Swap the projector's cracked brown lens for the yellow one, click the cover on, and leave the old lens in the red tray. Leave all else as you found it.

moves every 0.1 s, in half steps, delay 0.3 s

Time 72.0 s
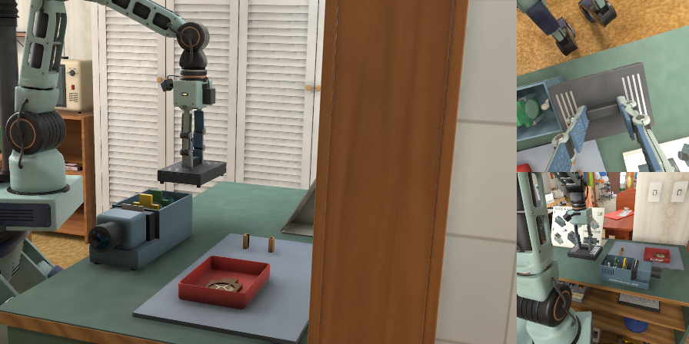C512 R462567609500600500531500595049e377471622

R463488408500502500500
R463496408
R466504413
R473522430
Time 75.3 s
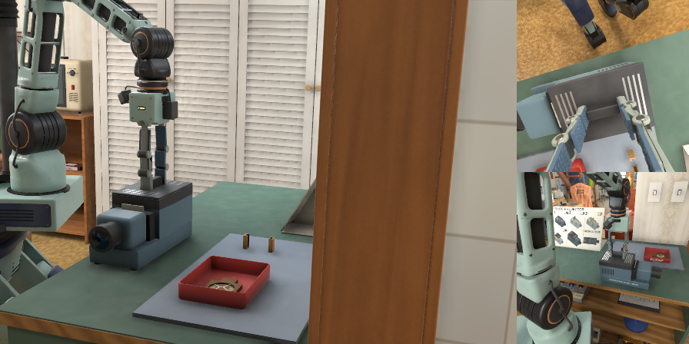C512 R447575570500600500532500595049e378471616

hold
hold
hold
R501498502501500502524
R501480502
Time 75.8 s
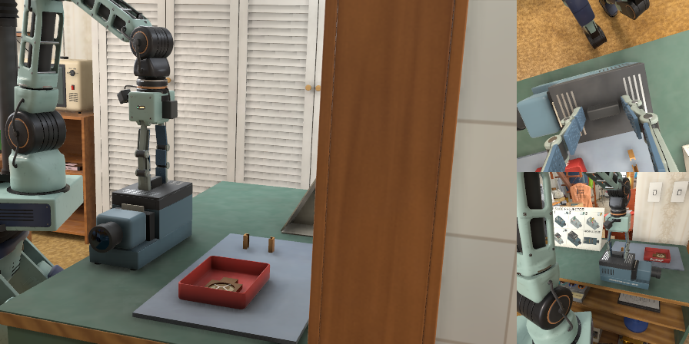C512 R447574570500600500531500595066e378471616

R500458500500500500500
R492432503
R485418506
R470422510
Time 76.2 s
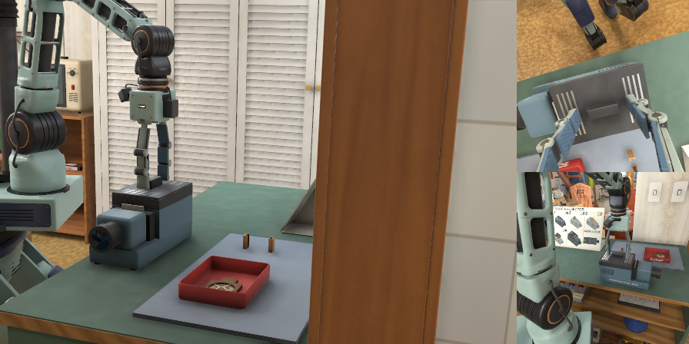C512 R447571570500600500531500595090e377471617

R460432513
R464448512
R476468508
R490486503
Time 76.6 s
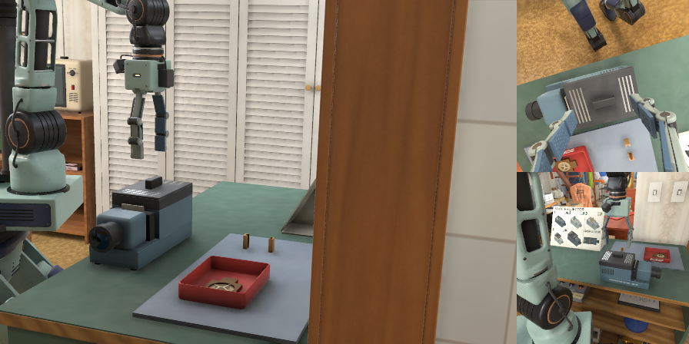C512 R442555572500600500531500595090e368470622

hold
hold
hold
hold
